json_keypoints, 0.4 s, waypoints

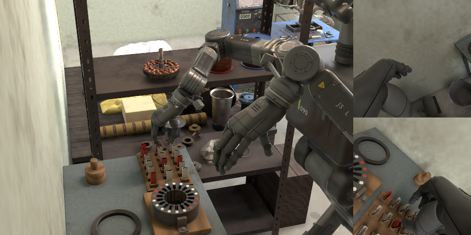R 425 -285 148, 0 -1 -100, 100 -2 0, 19, tips 15 22 125, 16 69 126, 6 44 75, -10 40 66, -21 39 60. L 423 239 432, 0 0 -100, -100 0 0, 96, tips 15 12 123, 21 -106 124, 4 -106 125, -13 -107 122, -28 -104 102. Camera 806 901 964, -29 -81 -50, -94 34 0
{"right": {"points": [424.9, -284.8, 268.0, 405.4, -285.0, 147.9, 444.6, -285.9, 148.0], "thumb": [15.1, 21.9, 124.7], "index": [15.7, 68.8, 125.5], "middle": [6.0, 43.6, 74.5], "ring": [-9.7, 40.2, 66.4], "little": [-21.1, 38.8, 60.0]}, "left": {"points": [423.0, 238.4, 551.6, 364.9, 238.6, 431.6, 480.9, 238.6, 431.6], "thumb": [15.1, 12.0, 123.1], "index": [21.1, -105.7, 124.2], "middle": [4.0, -106.2, 125.3], "ring": [-12.5, -106.9, 121.6], "little": [-28.1, -104.4, 102.2]}}

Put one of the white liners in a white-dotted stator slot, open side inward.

{"right": {"points": [454.1, -284.5, 230.5, 444.1, -283.8, 110.5, 464.0, -285.3, 110.5], "thumb": [16.6, 43.6, 119.3], "index": [17.3, 48.3, 119.6], "middle": [6.0, 43.6, 73.5], "ring": [-9.7, 40.2, 65.3], "little": [-21.1, 38.8, 58.0]}, "left": {"points": [422.9, 238.2, 551.6, 364.8, 238.5, 431.6, 480.8, 238.5, 431.6]}}
